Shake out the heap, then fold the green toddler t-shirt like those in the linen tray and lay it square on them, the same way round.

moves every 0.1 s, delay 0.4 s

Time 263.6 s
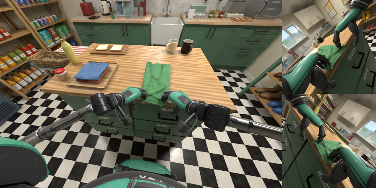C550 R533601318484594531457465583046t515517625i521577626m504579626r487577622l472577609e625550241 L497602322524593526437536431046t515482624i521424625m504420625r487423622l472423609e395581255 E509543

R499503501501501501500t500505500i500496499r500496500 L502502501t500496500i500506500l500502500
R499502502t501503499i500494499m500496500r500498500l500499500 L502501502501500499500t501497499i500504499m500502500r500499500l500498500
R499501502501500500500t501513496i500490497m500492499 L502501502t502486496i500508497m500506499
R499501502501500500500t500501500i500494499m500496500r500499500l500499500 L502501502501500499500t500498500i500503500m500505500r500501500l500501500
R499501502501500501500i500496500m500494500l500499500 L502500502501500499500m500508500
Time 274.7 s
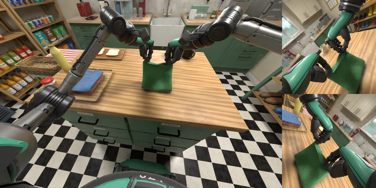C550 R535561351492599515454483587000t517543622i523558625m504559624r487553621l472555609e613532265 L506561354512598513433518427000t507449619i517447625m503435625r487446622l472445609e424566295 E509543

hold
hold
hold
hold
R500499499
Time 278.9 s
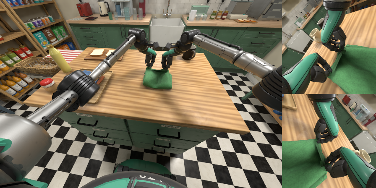C550 R540590381505600492454509588000t516543622i523558625m504559624r487553621l472555609e585539287 L512590384494600493433491426000t507449619i517447625m503435625r487446622l472445609e449557304 E509543

R502507500 L502506499
L500504500
R500501500500500499500
hold
hold
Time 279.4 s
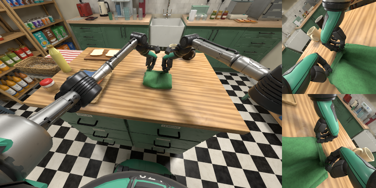C550 R542594381504599491454510588000t516543622i523557625m504559624r487553621l472555609e584541287 L513594384493600493433490426000t507449619i517447625m503435625r487446622l472445609e451558304 E509543

R500501500t502523489i497484494m501494498r500501500l500501500 L500499500499500500500t511484491i502516493m501508497r500499500l500499500
Rt500508496i497494497m501500499r500506501l500506500 Lt509499499i502505497m501504499r500494500l500494500
R500501501501500501500t499491501i498505500m500505501r501508500l500511500 L501499502500500500500t508517504i503492500m501500500r500489500l498489500
R500500503t499485502i499509500m500507501r501508499l500509500 L501500503501500499500t508523505i503487500m500498500r500489500l500490500
R500500504502500501500t500483502i500509500m500507501r500509500l500508500 L502500504502500499500t509525505i502485501r500492500l500492500
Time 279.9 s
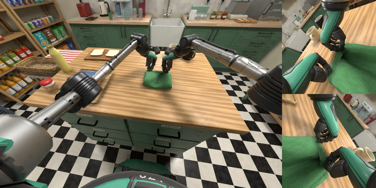C550 R542594381505599491454511588000t516543622i523557625m504559624r487553621l472556609e584541287 L513595384493599492433490426000t507449619i517447625m503435625r487446622l472444609e451558304 E509543

R499500504503500501500i500508501m500504501 L502500504502500498500t504514502m500498501l501496500
R499500504503500502500t500496500m500501500 L502500504503500498500t500504501i501497501
R499500504504500502500i500500501r500501500 L502500503503500497500t499499500i500501500
R498500505504500502500i500498500 L502500503504500496500
R498500505505500502500t500501500 L502500504504500496500
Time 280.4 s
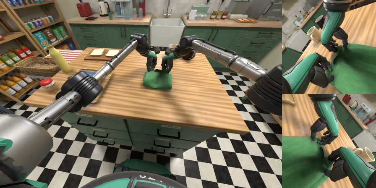C550 R542594383504600494454507588026t515526624i521568625m504567625r487566622l472568609e584542287 L514595385495600494433493426027t516475624i521432625m504434625r487433622l472431609e452558304 E509543

R499500506505500503500 L502500506504500497500
R500500506504500503500 L502499507504500497500
R501500507504500502500t500502500i500497499m500499500r500496500l501496500 L502499507504500497500
R500500507505500502500t500506499i500495499m500498500r500494500l501494500 L502500507503500496500
R501500507505500502500t501509498i500494498m500497499 L501500507503500496500
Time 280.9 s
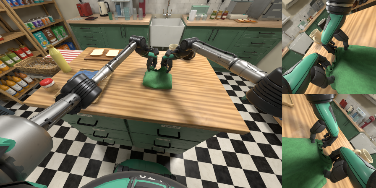C550 R541595385500600501453499588025t515527624i521567626m504567625r488567622l472569609e585544286 L515595388500600500432500426025t515473624i521434625m504434626r487433622l472431609e451560303 E509543

R502499508504500502500i500496499r500496500l500497500 L501500507504499496500
R502498508504500502500t500502500m500499500l500498500 L500499507504499497500
R501497507505500503500t499498501i500501501 L500497507504500497500
R501495505t499496501r500499500 L500494506503500497500
R502493504503500502500m500499500r500498500l500498500 L500492504502500498500
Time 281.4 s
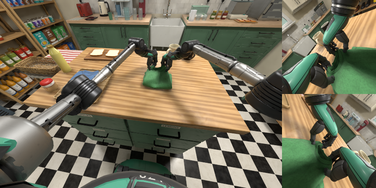C550 R541595389496600508454491588013t516534622i521561624m504564624r488561622l473563609e585546286 L516595392507600506433509426025t515473624i521434625m504434626r487433622l472431609e450561302 E509543

R502489502e503494499 L499489503502500498500
R503486500502500501500e507491498 L497486501
R502482497t500499500e509491497 L496483498501500499500
R502483495 L496482496
R502488497 L498488497
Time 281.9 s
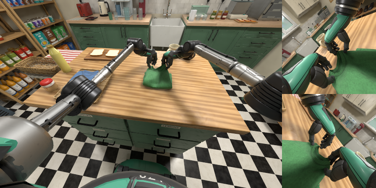C550 R542591392492599514454484587017t515531623i521562625m504563625r488558622l473560609e585546286 L516591395511599512434516427025t515473624i521434625m504434626r487433622l472431609e450561302 E509543

R501494499t500497501i500504501m500503501r500509500l500508500 L499495499
hold
Rm500503500l500507500 L500500500
Rl500503500
R500499498t500499500i500502500m500501500r500502500l500502500 L500499498t500503500i500497500m500497499r500497500l500496500
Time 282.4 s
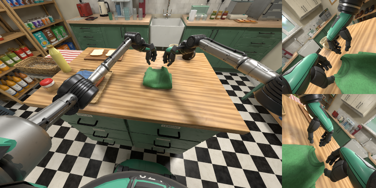C550 R543585391492599515454483587018t515530624i521563625m504564625r488559622l473562609e589543285 L515586394512599512434517427025t515473624i521434625m504434626r487433622l472431609e448560303 E509543

R500496492t500493500i500507500m500507500r500507500l500507500 L497496493t500508500i500491500m500491499r500491500l500491500
R500493484t500488500i500512500m500512500r500511500l500512500 L494492486t500514500i500486500m500486500r500489500l501489500
R501489476501501500500t500486500i500514500m500514500r500511500l500514500 L492488478t500512500i500488500m500488500r500488500l500488500
R501488470t500490500r500509500 L490487473e474510493
R500488464 L489488468501500500500e471511492
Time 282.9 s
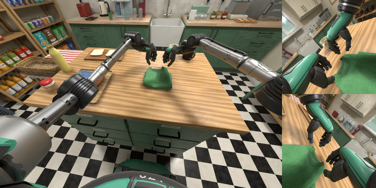C550 R543585390492599515454483587027t515526624i521568626m504568625r488569622l473570609e590542284 L514585393512599512434517427031t515476624i521431625m504430625r487430622l472427609e447561303 E509543

R499490461r500503500 L488490465
R498494459 L488494461500501500500
R498497457500500501500 L489497461500501499500
R497499457e524497474 L490500460
R496500458501499501500e521497475 L490501461500500499500
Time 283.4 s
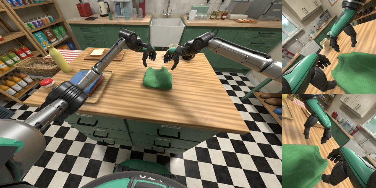C550 R543580375492598516455482587055t515512624i521582626m504582625r487582622l473584609e604540275 L510580379512598514434518427055t515488624i521419625m504418625r487418622l472415609e434567299 E509543

R495501462e517498478 L492502464500500499500
R495503465 L493504468500500499500
R495503472500500501500 L495504474
R496502478 L496503480
R498501488 L498502488
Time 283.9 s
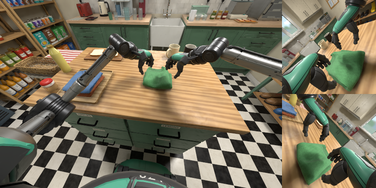C550 R542579354491598519455479587055t515512624i521582626m504582625r487582622l473584609e616539262 L505579360513598515434520428055t515488624i521419625m504418625r487418622l472415609e421574290 E509543

L499501496500500500500
R500501500
L500500500
Rt500503500i500497500m500497500r500497500l500498500 Lt500496500i500503500m500502500r500503500l500502500
R500502501500502500500t500506500i500495500m500495500r500495500l500496500 L501502500499499500500t500494500i500505500m500508500r500505500l500508500
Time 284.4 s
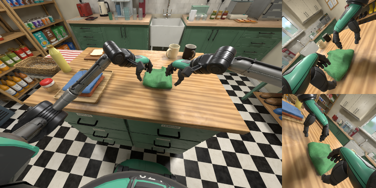C550 R540580345490598519455479587055t515512624i521582626m504582625r487582622l473584609e619540257 L504581351514598516434521428055t515488624i521419625m504418625r487418622l472415609e416576286 E509543

R500504502499504499500m500495500r500495500l500496500 L501505500499496501500i500505500m500509500r500505500l500510500
R500508504498506499500m500499500l500496500 L501508500498494502500t500496500i500505500m500504500r500505500l500504500
R500509505497507499500t501513498i500493499m500496499 L502510500498493502500t500496500i500504500m500503500r500505500l500503500
R500511504497508498500t500502500i500497500m500499500 L502511501498492502500i500504500r500505500
R501512504497509498500t500498500i500500499 L502513500497491502500t499500500i500500501m500500501r500503500
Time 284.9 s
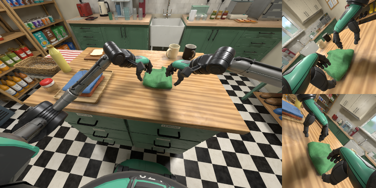C550 R540581345491598518457480588046t515516625i521578626m504577625r488578622l473581609e619540258 L504582351513598515436520426045t515483624i521423625m504425625r487422622l472423609e417576286 E509543

R500514503498508499500i500503500 L502514500498492501500t500492499i500504500m500502500
R500514502498506499500 L501514501499494501500t500498500i500501500m500501500
R499514500 L501514501t501493499i500505499m500503499
R500514500 L500514500t500502500i500499500m500500501
R500513500 L500513499499500500500m500499500
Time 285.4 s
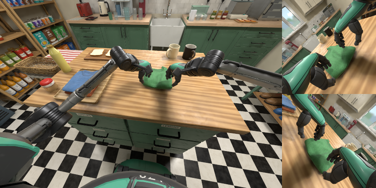C550 R541587347495599514470485594042t515519624i521575625m504576625r488577622l473578609e616542262 L504588351508599512446515417038t515479624i521427626m504427625r487428622l472425609e420578286 E509543

R500511500 L500511500m500499500
R499509500 L501509500
R499508500e500500500 L501508500
L500504500
R500501500
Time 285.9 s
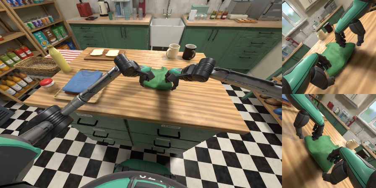C550 R541594348497599513472486595043t515518624i521576625m504576625r488577622l473578609e615545262 L505595351507599511448514416035t515478624i521428625m504428625r487428622l472425609e420581284 E509543

hold
hold
hold
R500500500t500503500i500497500m500497500r500497500l500498500 L500501500t500498500i500503500m500502500r500503500l501502500
R500501500t500505500i500495500m500495500r500495500l500496500 Lt500496500i500505500m500505500r500505500l501504500
R500502500m500495500r500495500l500496500 L500502500i500505500r500505500l500505500
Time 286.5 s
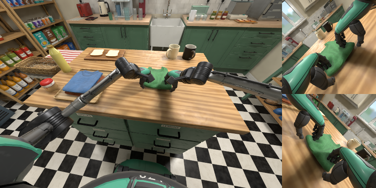C550 R540596348497599513472486595043t515518624i521576625m504576625r488577622l473578609e614545263 L505597351507599512448514416035t515478624i521428625m504428625r487428622l472425609e420581283 E509543

Rt500504500i500495500m500495500r500494500l500496500 L500502500t500497500i500505500m500505500r500505500l500504500
R500501499t500504500i500495500m500495500r500494500l500495500 Lt500497500i500505500m500505500r500505500l500505500
Ri500495500m500495500r500494500l500495500 Li500505500r500506500l500505500
R501501498t500504500i500495500m500495500r500494500l500495500 L500500499t500497500i500505500m500505500r500506500l500506500
Rt500504500i500495500m500495500r500494500l500495500 Lt500497500i500506500m500505500r500506500l500506500
Rt500504500i500494500m500494500r500494500l500495500 Lt500497500i500506500m500505500r500506500l500506500
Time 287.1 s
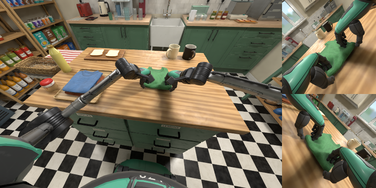C550 R540597348497599514472486595031t515524624i521570625m504570625r488569622l473572609e614546263 L505598351507599512448514416024t515474624i521435626m504435625r487435622l472431610e420582283 E509543

R500501499t500505500i500494500m500494500r500494500l500495500 Lt500496500i500506499m500505500r500506500l500506500
R501501498t499505500i500494500m500494500r500494500l500495500 Lt500496500i500507499m500505500r500506500l500506500
R501501498t499505500i500493500m500494500r500494500l500495500 L499500499t500496500i500506500m500505500r500506500l500506500
Rt499506499i500493499m500493499r500494500l500494500 Lt500495500i500506500m500505500r500506500l500506500
R501501499t500506500i500492499m500493499r500494500l500494500 Lt499495500i500507499m500506500r500505500l501506500
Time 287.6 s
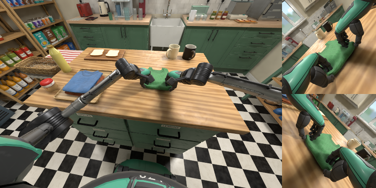C550 R540597347496599514471486595018t516529625i521562626m504563626r488559622l472564609e615546262 L505598351507599512448514416012t515469624i521443626m504442625r487445622l472442610e420582283 E509543

R501502498t500506500i500492499m500493499r500494500l500494500 Lt499494500i500508498m500506499
Rt500506499i500493499m500494499r500495499l500494500 Lt500493500m500507499
Rt499508499i499493499m500493499l500494500
Rt500510497i499493497m500497498 Lt501483494i498509496m501506497
Rt501523492i498486495m501493497r500499500l501497500 Lt503469488i497516493m501510495
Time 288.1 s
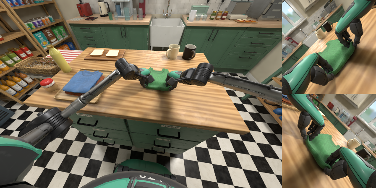C550 R541597347496599514471486595008t516533626i522556627m504556626r487549622l472555609e615546262 L504598351507599512448514416003t515467625i522449626m504448626r487453622l473450610e420582283 E509543

Rt503535484i498479491m501489494 Lt504461481i497521490m501513493
Rt504538482i498476490m501488494
Rt504536482
hold
R502502500
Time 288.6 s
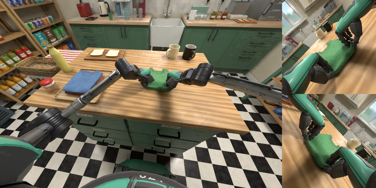C550 R541597347496599514471486595004t516537625i521555627m504555626r487547621l472549610e615546262 L504598351507599512448514416000t516464626i523450626m505450627r487453622l473451610e420582283 E509543

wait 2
R501498499501500500500 L500496500501500499500
R502494499502500501500 L500491499503500499500
R502489499503500501500 L499487499504500498500
R501485499504501501500 L499484499504500498500m497512493
R500482499505501502500 L499482499504500497500
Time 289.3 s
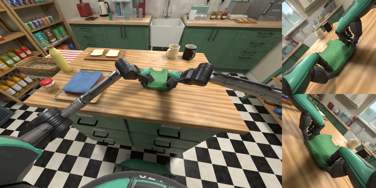C550 R541596346496599514471485595003t516538625i520556627m504555626r487547621l473549610e615546262 L504597351508599512448514416000t516464625i521450626m508450627r487453622l473451610e420582283 E509543

R500481499505500502500 L499479498505500497500
R501479500505500502500 L499478498505500497500
R500476500506500502500 L499476499505500497500
R501475500507500502500 L500475500505500496500
R500474500507500502500 L500474501506500496500
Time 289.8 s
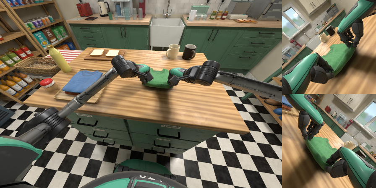C550 R541588346493597522472477593002t516538624i520556627m504555626r487547621l473549610e618544259 L504588351512597520449524417000t516464625i521450626m503452626r487453622l473451610e418581283 E509543

R501473502507500502500e504491495 L500472501507500496500e496494504
R501472502507500502500 L499471502507500496500
R501471502507500502500 L499472502506500496500
R501471502507500502500 L500471502506500496500
R501472502507500502500 L500471502506500496500
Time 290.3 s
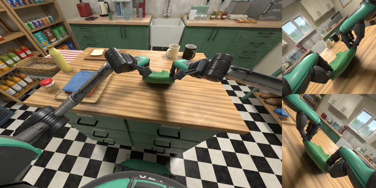C550 R541574347490594534473465590002t516539624i520556627m504555626r487547621l473549610e620542256 L504574351518593531451536420000t516464625i521450626m503452626r487453622l473451610e417579284 E509543

R501472502506500502500 L500471501505500496500
R500472502505500502500 L500473501505500497500
R500473502505500501500 L500473501505500497500
R500475502505500501500 L499475502504500498500
R501476502504500501500 L499475501504500498500
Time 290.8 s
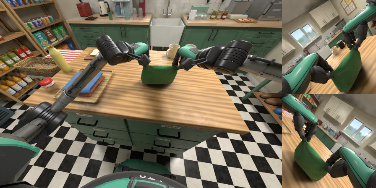C550 R541561348487589543475455585002t516539624i520556627m504555627r487547621l473549610e621539254 L505561353524589539454546424000t516463625i521450626m503452626r487453622l473451610e417576286 E509543

R501478501504500501500e501493499 L500477501503500498500
R501479501504500501500e500491499 L500479501503500498500
R500482501503500501500 L500482501503500498500
R500483501503500501500 L500483500503500498500
R500487501503500501500 L500487500502500498500
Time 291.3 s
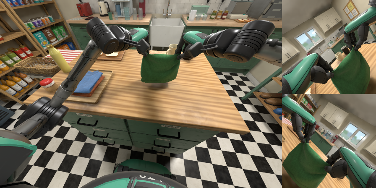C550 R541548349485585550476448582002t516539624i520556627m504556627r487547621l473549610e621536253 L505548354528585545456553428000t516463625i521449626m503452626r487453622l473451610e418573290 E509543

R501488501 L500488501502500499500
hold
R500497500 L499497500
hold
hold
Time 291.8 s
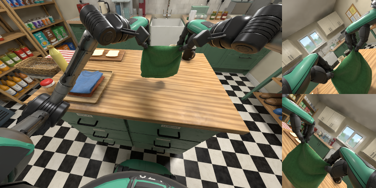C550 R542541350483582554477443579002t516539624i520556627m504556627r487547621l473549610e622534253 L505541354530582549457557430000t516463625i521449626m503452626r487453622l473451610e419571292 E509543

hold
hold
hold
hold
hold
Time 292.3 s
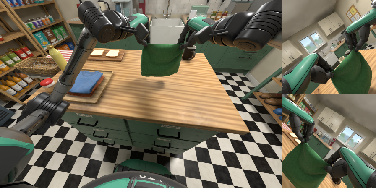C550 R542540350483582554477443579002t516539624i520556627m504556627r487547621l473549610e622534253 L505540354530582549457557430000t516463625i521449626m503452626r487453622l473451610e419571292 E509543

hold
B500502500
B499506500
B498513500
B498520500
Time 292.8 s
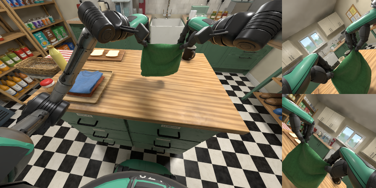C550 R542540350483582554477443579002t516539624i520556627m504556627r487547621l473549610e622534253 L505540354530582549457557430000t516463625i521449626m503452626r487453622l473451610e419571292 E509543

B497528500
B496534499
B495540499
B495545499
B494551500
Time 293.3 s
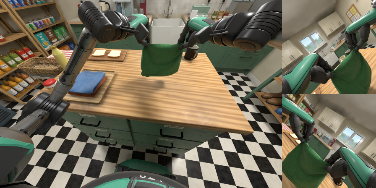C550 R542540350483582554477443579002t516539624i520556627m504556627r487547621l473549610e623534253 L505540354530582549457557430000t516463625i521449626m503452626r487453622l473451610e421571292 E509543

B493555500
B492558500
B492561499
L500499499 B493563499
B493563499
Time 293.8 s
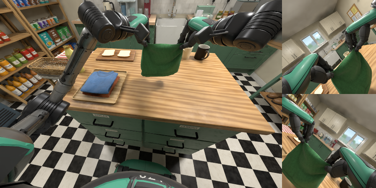C550 R542540350483582554477443579002t516539624i520556627m504556627r487547621l473549610e624534253 L505540354530582549457557430000t516463625i521449626m503452626r487453622l473451610e422571292 E509543

B492563499
B492563499
B493561499
B493559500
B493555500
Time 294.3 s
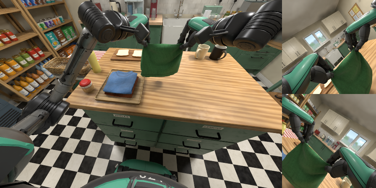C550 R542540350483582554477443579002t516539624i520556627m504556627r487547621l473549610e625534253 L505540354530582549457557430000t516463625i521449626m503452626r487453622l473451610e423570291 E509543

B493551499
B494546499
B495541500
B496535500
B497528500
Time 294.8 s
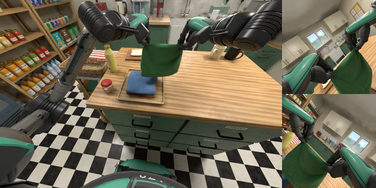C550 R542540350484582554476443579002t516539624i520556627m504556627r487547621l473549610e622534253 L505540354530582549457558430000t516463625i521449626m503452626r487453622l473451610e420570292 E509543

B498521500
B498514500
hold
hold
hold
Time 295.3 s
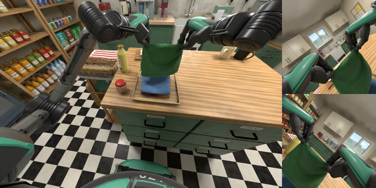C550 R542540350484582554476443579002t516539624i520556627m504556627r487547621l473549610e622534253 L505540354530582549457558430000t516463625i521449626m503452626r487453622l473451610e420571292 E509543

hold
hold
hold
hold
hold
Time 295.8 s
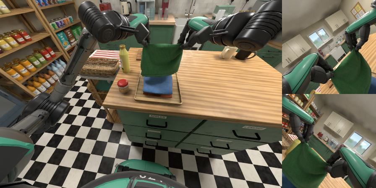C550 R542540350483582554477443579002t516539624i520556627m504556627r487547621l473549610e621534253 L505540354530582549457557430000t516463625i521449626m503452626r487453622l473451610e419571292 E509543

hold
hold
hold
hold
hold
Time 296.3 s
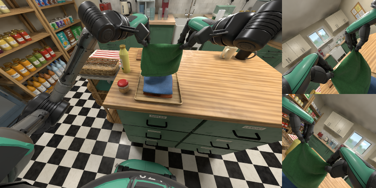C550 R542540350483582554477443579002t516539624i520556627m504556627r487547621l473549610e621534253 L505540354530582549457557430000t516463625i521449626m503452626r487453622l473451610e419571292 E509543

hold
hold
hold
hold
hold
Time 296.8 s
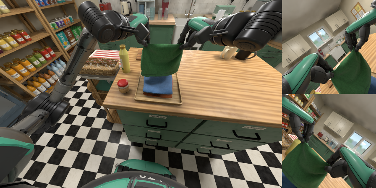C550 R542540350483582554477443579002t516539624i520556627m504556627r487547621l473549610e622534253 L505540354530582549457557430000t516463625i521449626m503452626r487453622l473451610e419571292 E509543

R500500503 L501500503
R501500506 L501500506
R502500510 L502499509
R502499511 L502499511
R501499513 L502500513
R502499514 L502500513
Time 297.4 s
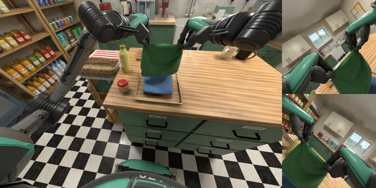C550 R542540351483582554477443579002t516539624i520556627m504556627r487547621l473549610e621534254 L505540355530582549457557430000t516463625i521449626m503452626r487453622l473451610e420570292 E509543

R502500515 L502499515500499500500
R502500516501499500500 L503499516
R503499518 L503500517
R503499519 L503500518
R502499519 L503500519
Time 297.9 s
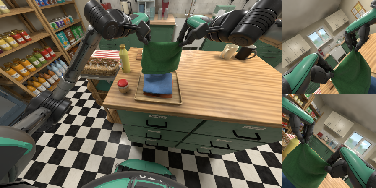C550 R543540358483582554476443579002t516539624i520556627m504556627r487547621l473549610e619534258 L506540361530582549457557430000t516463625i521449626m503452626r487453622l473451610e422569294 E509543

R502500519 L503500519
R503500520 L503500520
R503501521e492497511 L503501521
R503503522 L503504522500499500500
R503505522 L503506522
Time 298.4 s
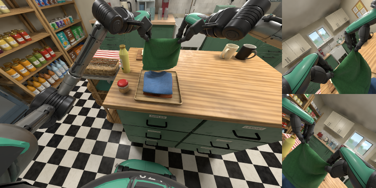C550 R544540367483582554476443578002t516539624i520556627m504556627r487547621l473549610e616535263 L507540371529582549457557430000t516463625i521449626m503452626r487453622l473451610e426567296 E509543

R502508519 L502506519
R502509516 L501508516
R501509511 L501509511
R501509507 L501510507
R501511504 L501511504
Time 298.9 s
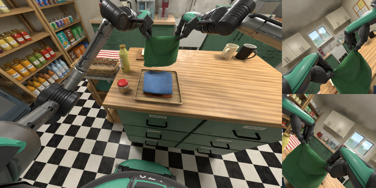C550 R545542379483582554476443578002t516539624i520556627m504556627r487547621l473549610e611534268 L508542383529582549458557429000t516463625i521449626m503452626r487453622l473451610e430565299 E509543

R500513503 L501512503
R500513502 L500513502
R500513501 L500513501
R501511501 L500512501
R500510500 L500510500
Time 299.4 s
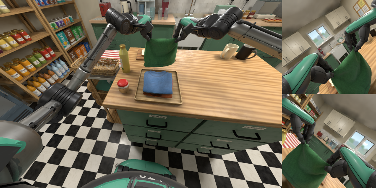C550 R546547383483582555476443578002t516539624i520556627m504556627r487547621l473549610e610537270 L509547387529582549458557429000t516463625i521449626m503452626r487453622l473451610e431567298 E509543

R500505500
hold
hold
L500500500
hold
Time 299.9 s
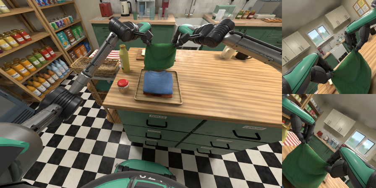C550 R546553383483582555476443578002t516539624i520556627m504556627r487547621l473549610e610540270 L509553387529582549458557429000t516463625i521449626m503452626r487453622l473451610e430569296 E509543

hold
hold
hold
hold
hold
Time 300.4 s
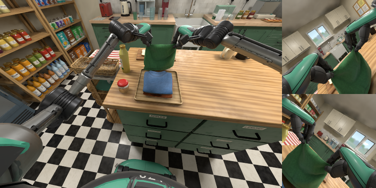C550 R546554384483582555476443578002t516539624i520556627m504556627r487547621l473549610e610540270 L509554387529582549458557429000t516463625i521449626m503452626r487453622l473451610e430569296 E509543

hold
R500502498 L500502498
R501504495 L500504496
R501505493 L500505494501500499500
R500504492500499501500 L500504492
R499502490501499501500 L499503490
R499502488 L498502488
R498502485501500500500e507500491 L498502486501500499500
R498502484t504533483 L497502484
